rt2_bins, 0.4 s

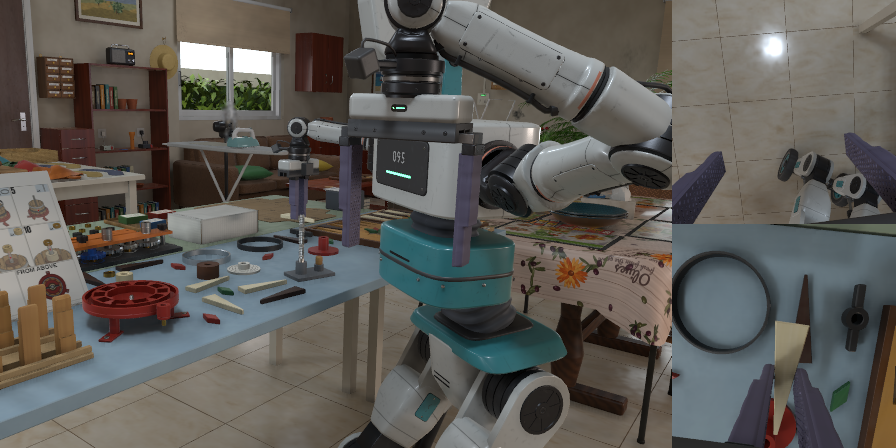R 117 -687 93, 0 1 -100, -89 -46 -1, 21. L 360 420 271, 0 0 -100, 56 -83 0, 128. Base. Camera 680 1008 427, -37 -91 -20, -93 37 3

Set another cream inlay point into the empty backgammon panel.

0 66 84 125 127 128 133 231 128 128 128 128 128 128 0 128 128 128
